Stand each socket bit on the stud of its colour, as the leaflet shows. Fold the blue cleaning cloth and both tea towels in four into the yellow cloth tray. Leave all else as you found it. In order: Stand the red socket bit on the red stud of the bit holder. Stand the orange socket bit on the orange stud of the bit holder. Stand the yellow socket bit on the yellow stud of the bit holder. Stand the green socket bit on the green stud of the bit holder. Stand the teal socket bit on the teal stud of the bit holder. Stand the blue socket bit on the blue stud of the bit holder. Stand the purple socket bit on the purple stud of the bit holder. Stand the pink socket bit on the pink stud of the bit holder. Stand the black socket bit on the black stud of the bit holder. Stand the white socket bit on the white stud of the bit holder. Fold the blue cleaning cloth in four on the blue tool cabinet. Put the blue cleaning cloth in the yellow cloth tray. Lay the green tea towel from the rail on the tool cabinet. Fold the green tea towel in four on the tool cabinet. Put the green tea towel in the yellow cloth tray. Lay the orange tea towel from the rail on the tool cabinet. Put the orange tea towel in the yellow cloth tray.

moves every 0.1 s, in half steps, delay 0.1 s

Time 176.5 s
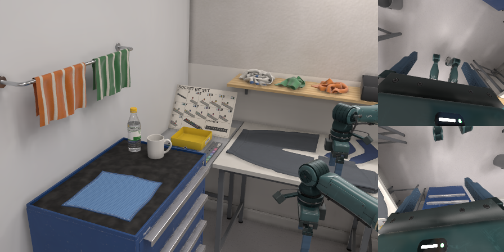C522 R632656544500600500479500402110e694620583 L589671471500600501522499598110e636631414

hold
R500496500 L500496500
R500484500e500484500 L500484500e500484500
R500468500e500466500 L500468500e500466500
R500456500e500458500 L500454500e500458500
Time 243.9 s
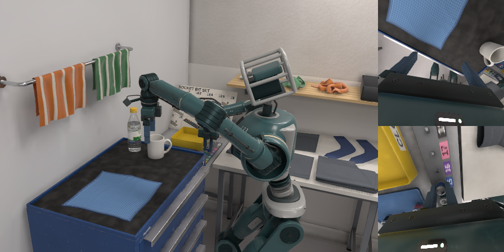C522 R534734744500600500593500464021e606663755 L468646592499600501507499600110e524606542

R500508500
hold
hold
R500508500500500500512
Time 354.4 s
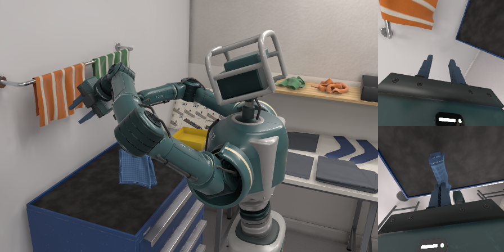C522 R457657571500600500535499594003e506608627 L419600524429564528560577477040e480577438

R517462523
R517462523
R518462525500502500500
R518462525
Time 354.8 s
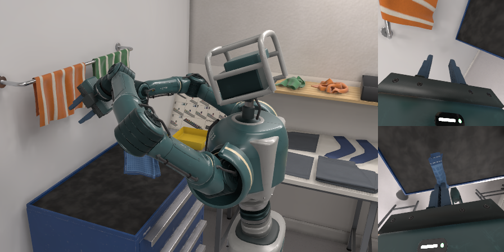C522 R461648576500600501535499594003e510605631 L419600524429564528560577477040e480577438

R517462523
R517462523
R518462525
R517464523e524474510
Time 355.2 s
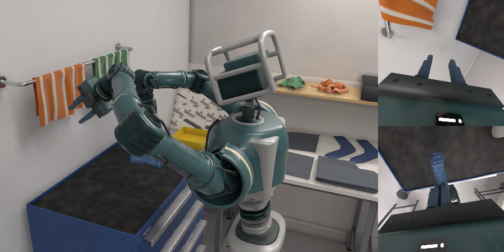C522 R465640581500600500536500593003e515601634 L419600524429564528560577477040e480577438

R514470517e524470507
R508478511e518478504
R504488507e510488501
hold
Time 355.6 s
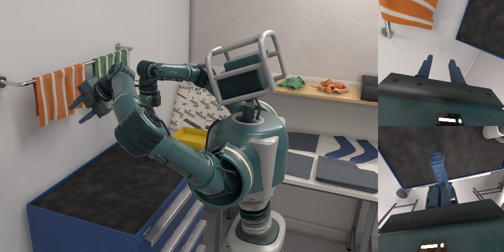C522 R468633585500600500536500593003e520596636 L419600524429564528560577477040e480577438

hold
hold
hold
hold
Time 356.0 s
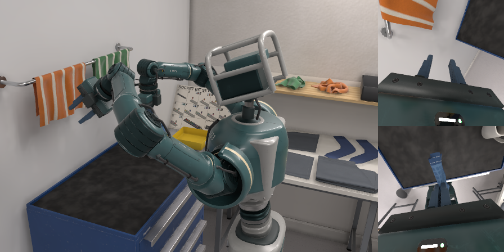C522 R468633586500600500536500593003e520595636 L419600524429564528560577477040e480577438

hold
hold
hold
hold
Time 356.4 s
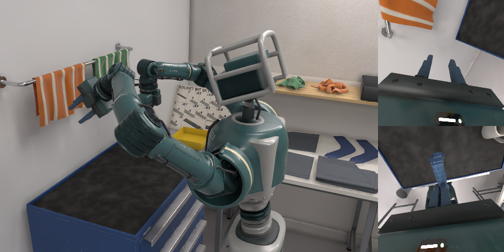C522 R468633586500600500536500593003e520596636 L419600524429564528560577477040e480577438

hold
hold
hold
hold
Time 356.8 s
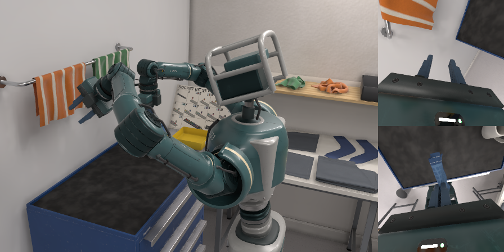C522 R468633586500600500536500593003e520596636 L419600524429564528560577477040e480577438

hold
B500498500
B501493500
B502488500
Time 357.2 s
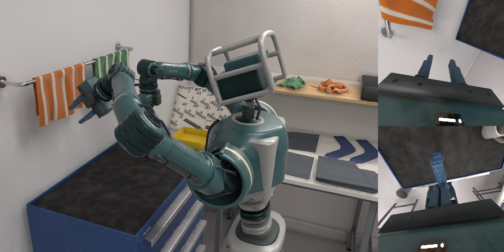C522 R468633586500600500536499593003e520596636 L419600524429564528560577477040e480577438

B502489500
hold
hold
B500499500
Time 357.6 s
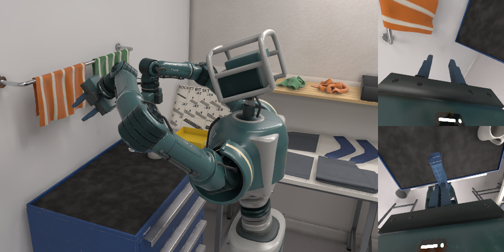C522 R469633591500600500536500593003e521596641 L420600529429564528560577476040e481577442

B500498500
B500496500
B501495500
B501494500
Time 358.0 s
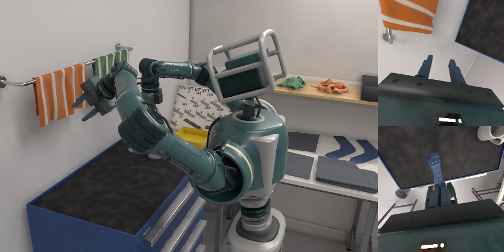C522 R469633591500600500536500593003e521595641 L421600529429564528560577477040e481577443

B501494500
B501493500
B501492500
B501492500
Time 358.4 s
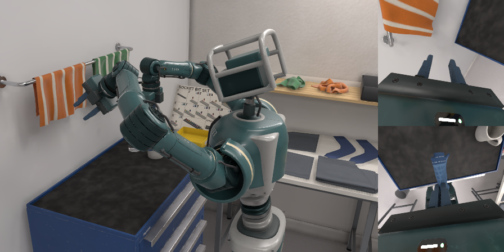C522 R470633593500600500536500593003e522596644 L421600532429564528560577477040e481577446

B502491500
B502490499
B502490499
B501490500
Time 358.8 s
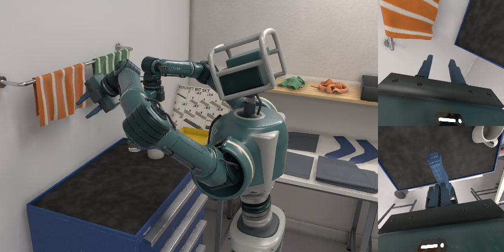C522 R471633597500600500536499593003e523596648 L422600536429564528560577477040e482577450

R502500499 B501490500
B501490500
B502490500
B502489500
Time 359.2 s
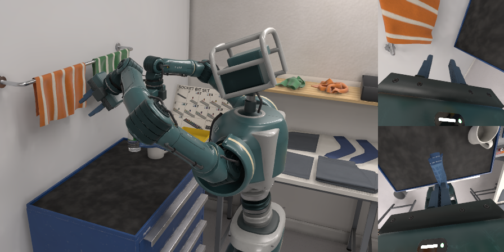C522 R472633602500600500536500593003e524596652 L423600540429564528560577477040e483577454

B502490500
B501490500
B501491500
B501491500
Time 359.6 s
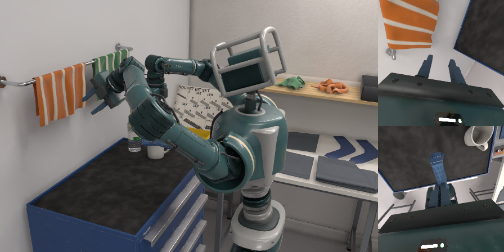C522 R473633606500600500536500593003e525596657 L424600545429564528560577476040e484577459

B502492500
B502492500
B501493500
B500494500
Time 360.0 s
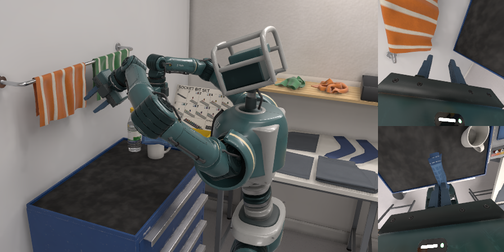C522 R474633610500600500536500593003e526596661 L425600549429564528560577476040e485577463

B501495500
B501496500
B500497500
hold
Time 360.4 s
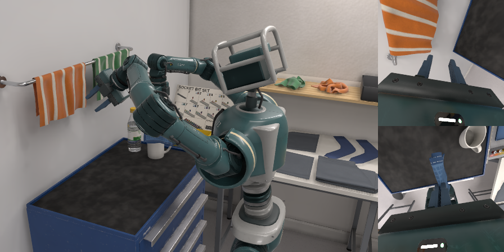C522 R474633612500600500536500593003e526596663 L425600551429564528560577476040e485577465

B500499500
hold
hold
B501499500
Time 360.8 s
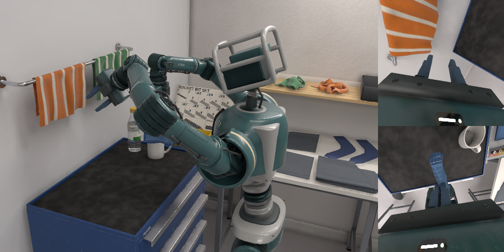C522 R475633613500600500536500593003e526596663 L426600551429564528560577477040e486577465

hold
B500498500
hold
B500498500
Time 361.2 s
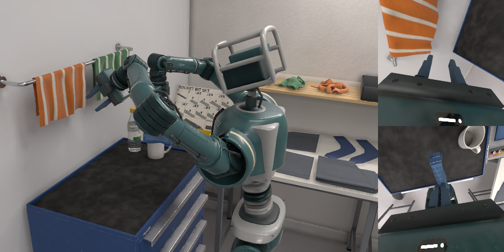C522 R474633613500600500536500593003e526596664 L425600552429564528560577476040e486577466

B501498500
B501497500
B500497500
R500500500 B500497500
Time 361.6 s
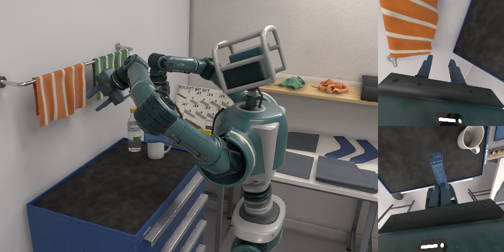C522 R475633614500600500536500593003e527596665 L426600553429564528560577477040e486577467

B501496500
B501496500
B500496499
B500496499
